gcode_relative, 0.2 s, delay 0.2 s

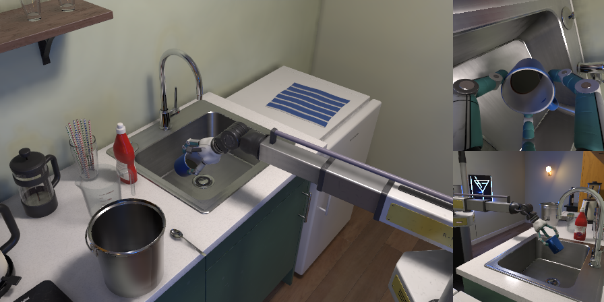R 654 717 37, 45 53 -72, 89 -27 36, 72, tips 0 -44 146, 38 21 146, -39 22 146. Camera -567 734 973, 80 -9 -59, -9 -100 3

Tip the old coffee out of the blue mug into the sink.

G91 G1 X0.0 Y0.1 Z-19.4 A0.0 B0.0 C0.0 S57.2
